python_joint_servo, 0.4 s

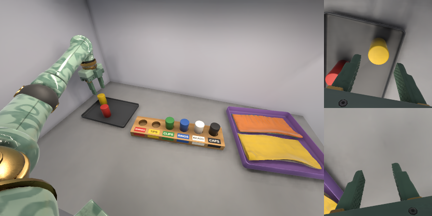R joints 129 58 -124 123 -110 88 -64, 433 -271 908, 1 -1 -100, -99 -14 -1, 45. L joints 68 61 -25 53 106 -134 -48, 497 633 910, 0 0 -100, 97 24 0, 54. Torso joints 246. Base. Head 32 41. Camera 178 44 1288, 64 39 -66, 52 -85 0
right.servo_j([2.246, 1.015, -2.160, 2.143, -1.924, 1.539, -1.122])
right.gripper.move(0.045)
left.servo_j([1.185, 1.060, -0.436, 0.931, 1.844, -2.345, -0.836])
left.gripper.move(0.054)
torso.move(0.246)
base.move(0.000, 0.000, 0.000)
head.move(0.550, 0.722)

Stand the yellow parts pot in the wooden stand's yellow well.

left.servo_j([1.131, 1.046, -0.423, 0.916, 1.783, -2.254, -0.901])
head.move(0.548, 0.723)
